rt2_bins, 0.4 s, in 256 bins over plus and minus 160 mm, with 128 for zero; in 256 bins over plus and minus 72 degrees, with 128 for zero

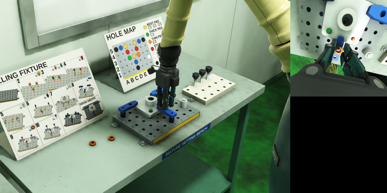R 498 -504 99, 0 0 -100, -64 -77 0, 23. Camera 488 776 913, 6 -85 -53, -100 -9 3

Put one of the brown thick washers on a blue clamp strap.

0 128 128 123 128 128 128 254
